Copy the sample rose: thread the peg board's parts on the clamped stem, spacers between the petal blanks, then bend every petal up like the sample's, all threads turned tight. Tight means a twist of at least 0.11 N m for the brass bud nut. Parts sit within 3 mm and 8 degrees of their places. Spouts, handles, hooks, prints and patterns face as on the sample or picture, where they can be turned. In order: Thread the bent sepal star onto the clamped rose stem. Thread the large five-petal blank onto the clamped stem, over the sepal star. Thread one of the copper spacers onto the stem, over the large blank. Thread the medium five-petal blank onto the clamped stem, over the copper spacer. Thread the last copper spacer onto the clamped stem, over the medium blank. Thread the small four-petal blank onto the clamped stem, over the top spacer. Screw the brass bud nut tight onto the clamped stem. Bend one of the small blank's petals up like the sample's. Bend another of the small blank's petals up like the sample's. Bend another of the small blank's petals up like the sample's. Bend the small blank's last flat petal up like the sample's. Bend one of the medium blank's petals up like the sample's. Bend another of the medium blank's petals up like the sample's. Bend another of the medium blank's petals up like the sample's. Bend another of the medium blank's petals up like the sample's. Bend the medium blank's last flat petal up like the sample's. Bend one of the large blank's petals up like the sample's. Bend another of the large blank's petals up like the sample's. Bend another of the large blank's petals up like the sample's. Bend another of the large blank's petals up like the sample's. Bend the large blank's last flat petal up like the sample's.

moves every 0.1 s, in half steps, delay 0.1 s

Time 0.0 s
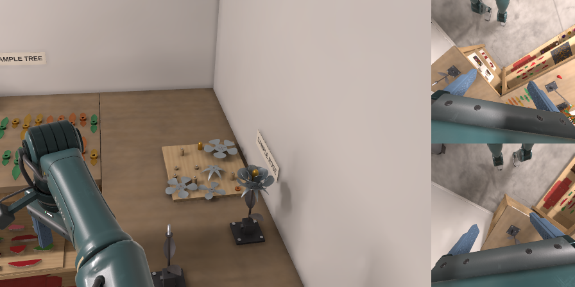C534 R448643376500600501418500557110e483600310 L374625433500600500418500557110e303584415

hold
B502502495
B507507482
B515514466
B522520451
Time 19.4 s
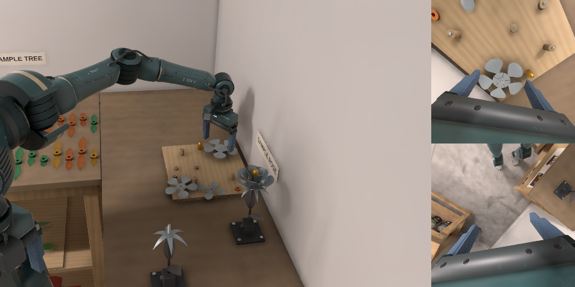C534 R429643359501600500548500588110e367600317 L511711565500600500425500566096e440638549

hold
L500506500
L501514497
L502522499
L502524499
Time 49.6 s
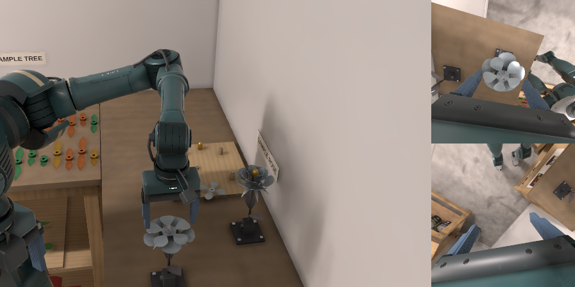C534 R430643359501600500547500588110e368600317 L482673432499600501403499477086e473619505

L506500598500484500460e463508588
L506506612500482500460
L507516616500482500460
L507528616500480500468
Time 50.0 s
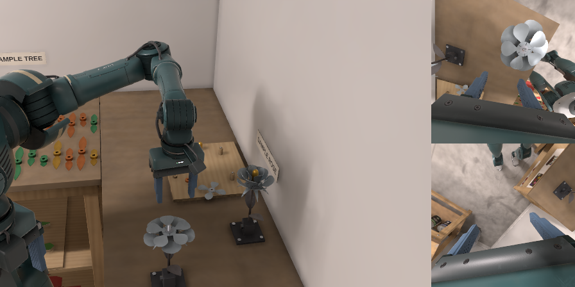C534 R430643359501600500547500588110e368600317 L483673454498600500406498465060e465621524

L508540614500480500500
L507548609503480501500
L507552606503482501500
L506554605500482500500
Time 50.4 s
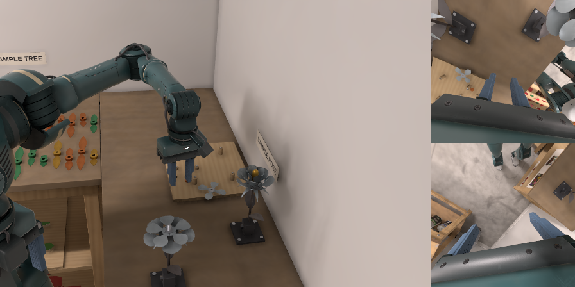C534 R430643359501600500547500588110e368600317 L485682479498600500413499451032e451631542

L506556608500480500500
L507554606502480499500
L507554606502480499500
L506554605502482499500e437526524
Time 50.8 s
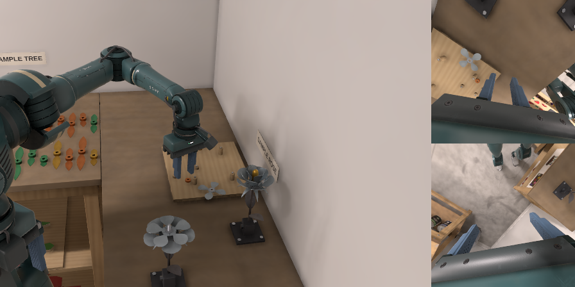C534 R430643359501600500547500588110e368600317 L486694502499600500421499439032e434638553

L506552593500484500500e448524519
L505550579499488498500e462514512
L503548571502490499500
L504542558502492499500
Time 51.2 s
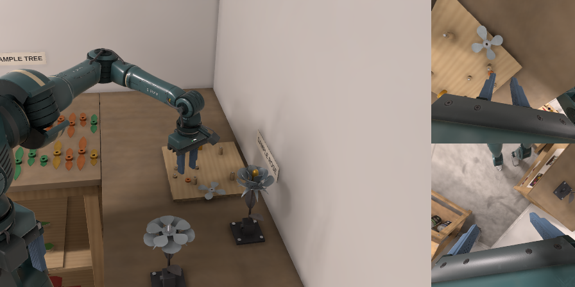C534 R430643359500600500547500588110e368600317 L487706522499600499428499430032e423643557

L504532541
L501522526500498500500
L501510512
hold
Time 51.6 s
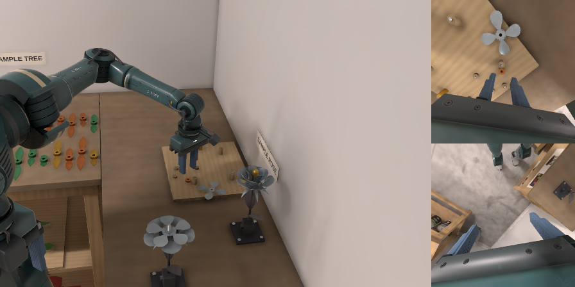C534 R430643359501600500547500588110e368600317 L488712530499600499430499428032e420643558

L500500500
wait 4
L501500497
hold
L502500499
hold
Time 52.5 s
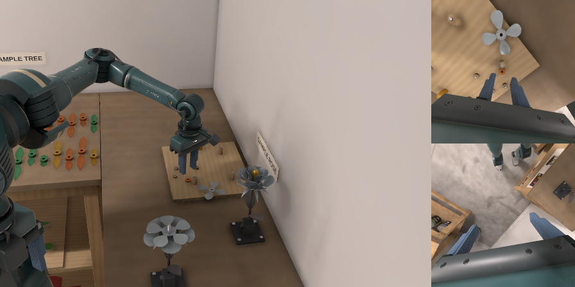C534 R430643359501600500547500588110e368599317 L488712529499600500430499428032e420643558

hold
L500510500
L501522502
L502536503
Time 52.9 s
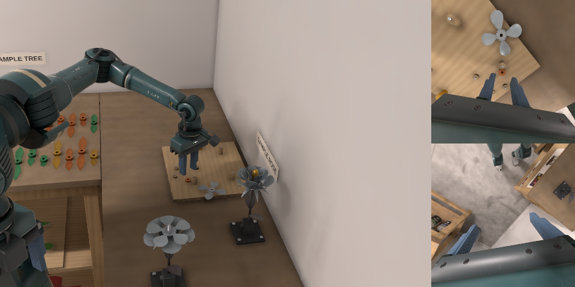C534 R430643359501600500547500588110e368599317 L488714529499600500430499428032e421642558

L501542502
L502534499
L500522500500500500477
L500512500
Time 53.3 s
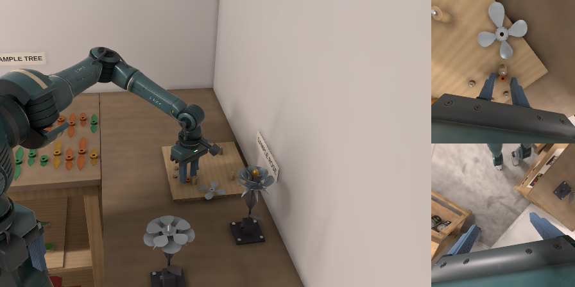C534 R430643359501600500547500588110e368599317 L488721530499600499430499428032e423641557

L500506500
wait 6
L501502502
hold
hold
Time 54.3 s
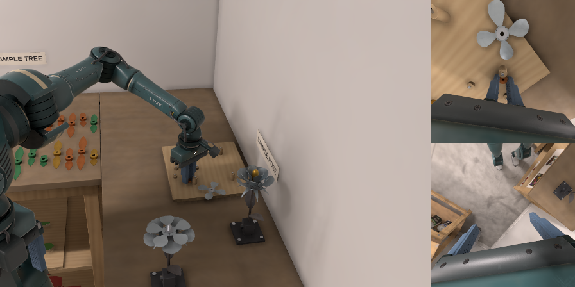C534 R430643359501600500547500588110e368599317 L488722530499600499430499428016e424641557

L498490501
L500474500
L501450497e483510504
L499432491
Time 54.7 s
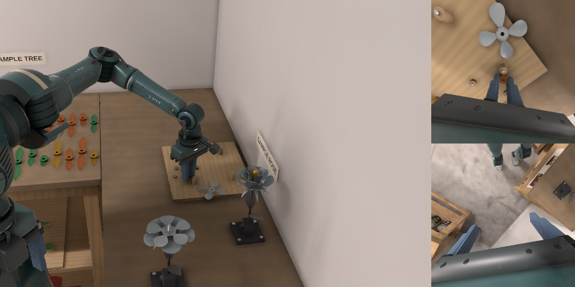C534 R430643359500600500547500588110e368600317 L488718530499600500430499428016e423641557

L496428466
L494432438
L494436414500502500500
L493438398
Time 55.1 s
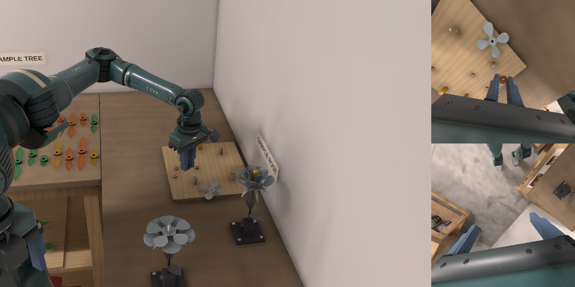C534 R430643359501600500547500588110e368600317 L487703521499600500430499428016e422642557

L492438389500502500500
L492440389500504500500
L492440389
L490440390498502501500
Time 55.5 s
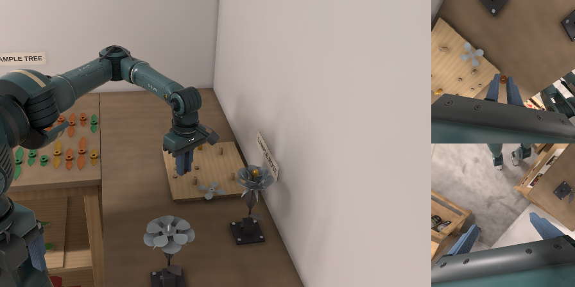C534 R430643359500600500547500588110e368600317 L486690497500600500428500430016e434638553

L492440389498502501500
L490444390e576458438
L491456399500502500500e566454440
L493466405
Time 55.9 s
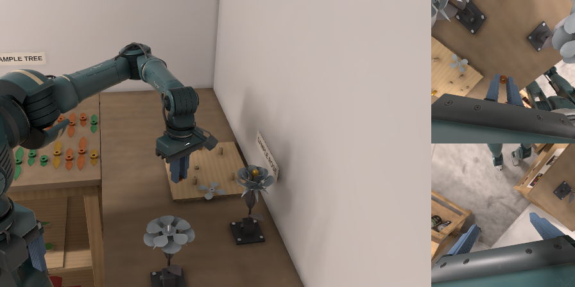C534 R430643359500600500547500588110e368600317 L484677473499600500428500431016e450631542

L494478414498502501500
L493486420
L493490420
L495494421500502500500
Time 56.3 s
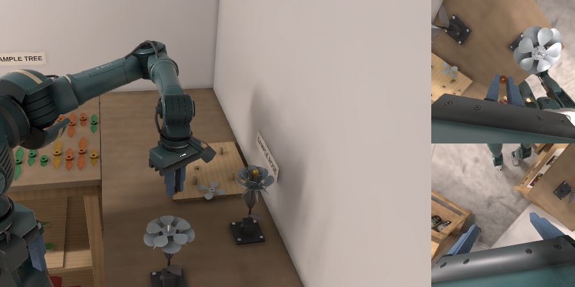C534 R430643359500600500547500588110e368600317 L482673454499600500427499432016e462623528

L495498421
L494500424
L496500442
L498502465499502498500
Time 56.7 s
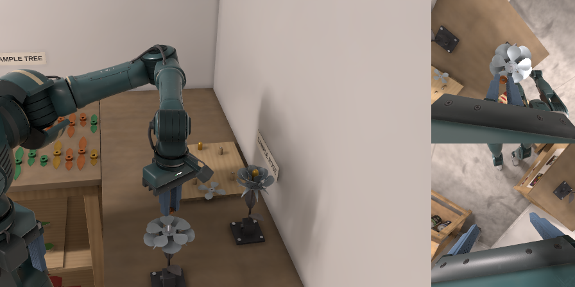C534 R430643359501600500547500588110e368600317 L481672437499600500426499433016e470619513

L499502484
Le499492496
hold
hold
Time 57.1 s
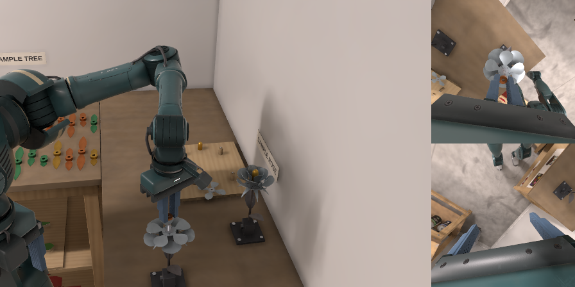C534 R430643359500600500547500588110e368600317 L481672434499600500426499433016e471618509

hold
L501502497
L501504494
L503506493
L503508493
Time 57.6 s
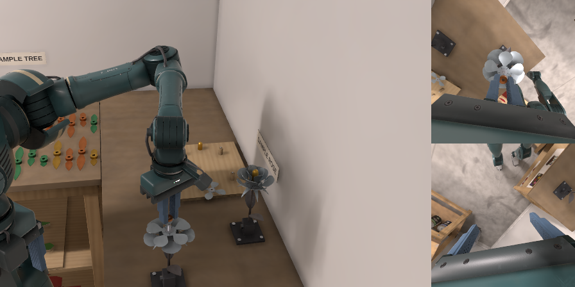C534 R430643359501600500547500588110e368600317 L481673434499600500425499433016e472618508

L502510496
L501512497
L500514500
L498512501
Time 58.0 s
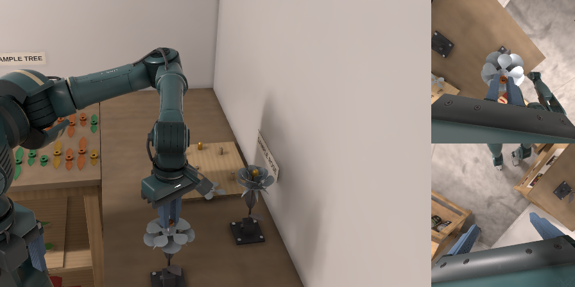C534 R430643359501600500547500588110e368600317 L481675433499600500426499433016e472619507

L500508500
hold
L500500500
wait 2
L500506500
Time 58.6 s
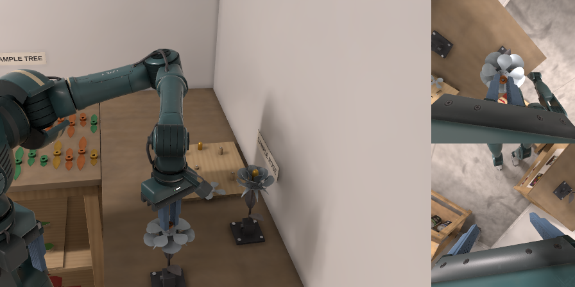C534 R430643359501600500547500588110e368600317 L481677433499600500425499433016e472619507

L500514500
L500516500
L500514500
L500508500
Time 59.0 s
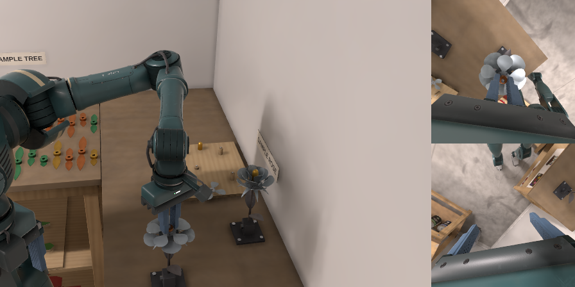C534 R430643359501600500547500588110e368600317 L481679433499600500425499433016e473620507

L500504500500500500510
hold
hold
hold
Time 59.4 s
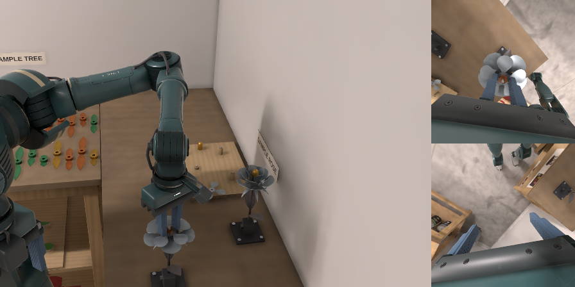C534 R430643359501600500547500588110e368600317 L481680433499600500425499433026e473621507

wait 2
L500486500
L499470503
L496458515
L491456533500502500540
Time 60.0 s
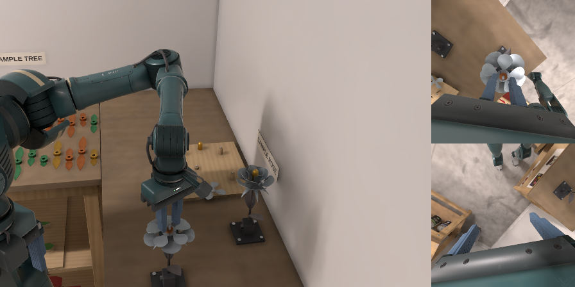C534 R430643359500600500547500588110e368600317 L481676433499600500425499433026e472620508

L482462566500504500540
L472472594500504500539
L453480605500506500500
L438490603501508502500
